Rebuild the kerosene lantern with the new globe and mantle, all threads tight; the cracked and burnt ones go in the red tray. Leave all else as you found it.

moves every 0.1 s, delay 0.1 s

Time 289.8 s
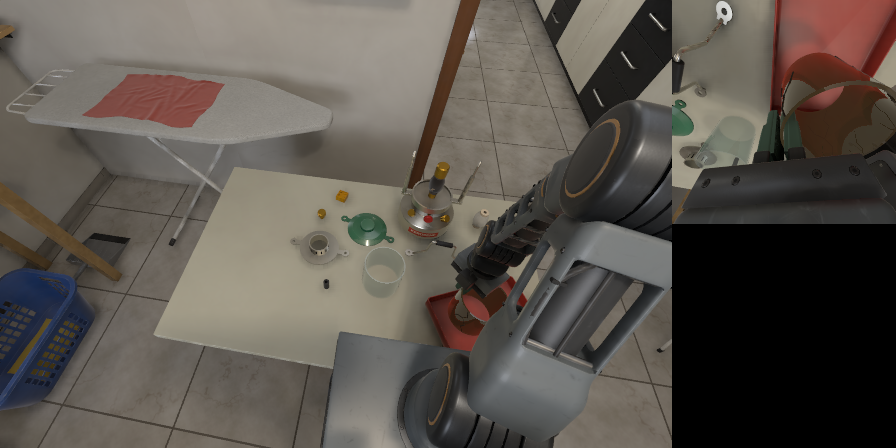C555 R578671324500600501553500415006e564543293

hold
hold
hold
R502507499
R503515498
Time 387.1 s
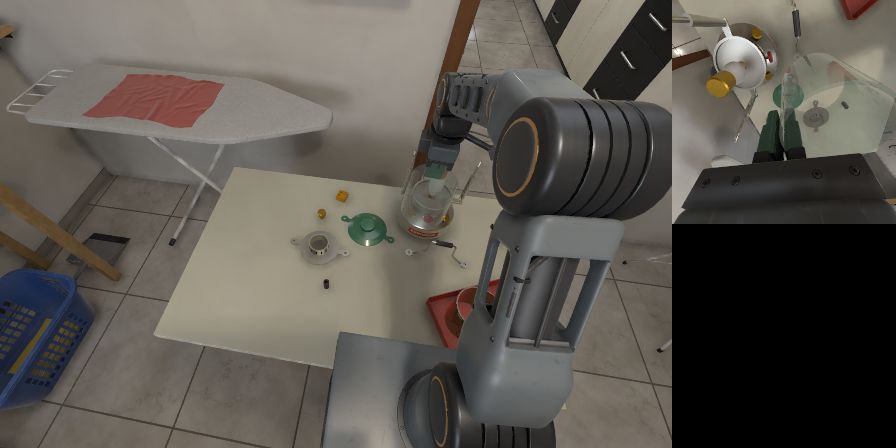C555 R559627378500600500474500403006e551545298

R525481547501499500500
R522489543
R519498537501499500500
R516506531
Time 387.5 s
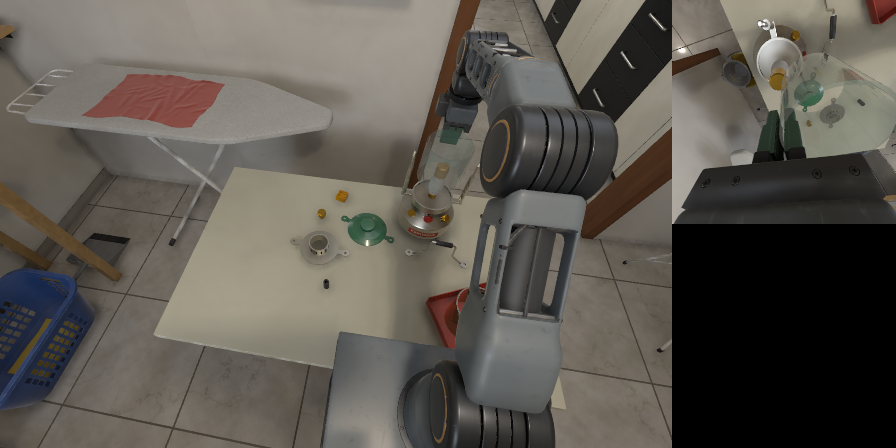C555 R569621396500600500475500403006e556556312

R512514524500499500500
R509522518500499500500
R506530512
R504536506
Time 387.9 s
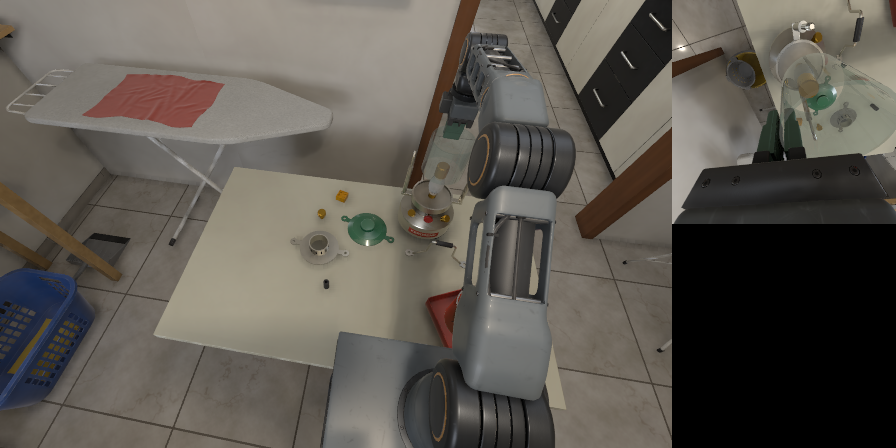C555 R574628406500600500477500403006e559570322

R502541502
R500541501
R500532500
R500520499
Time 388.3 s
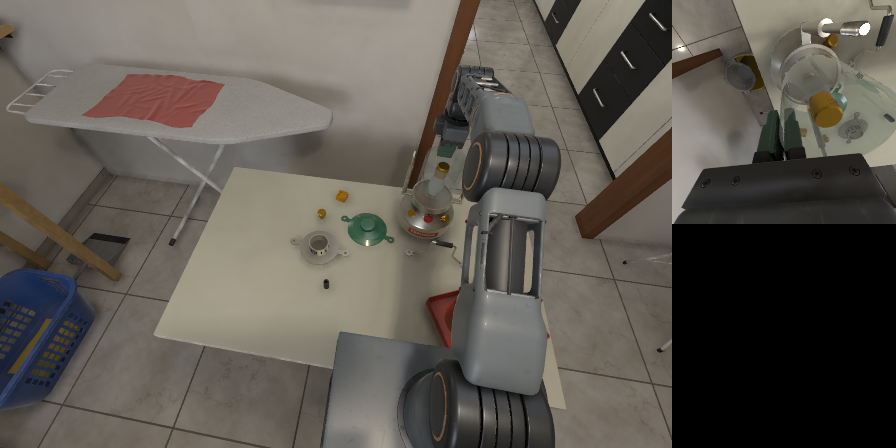C555 R575645407500600500477500403006e560576325

R500511499
R500505500
R499502500
hold
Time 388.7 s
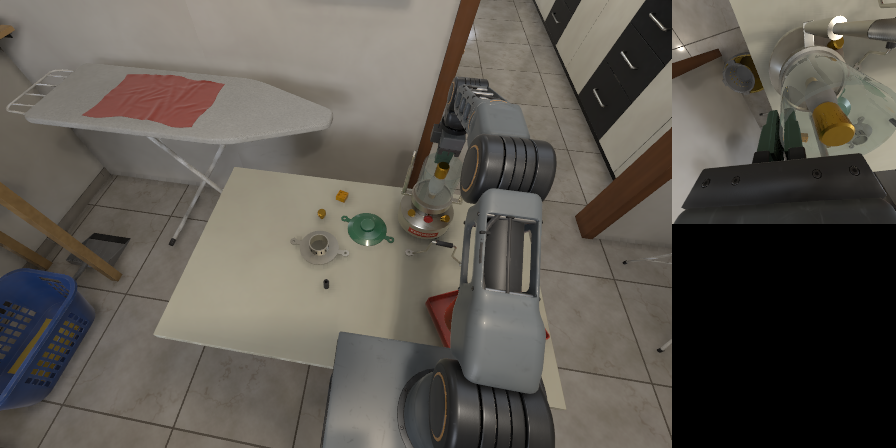C555 R575650407500600501477501403006e560578326

hold
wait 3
R501501499
R501503499
R500504499
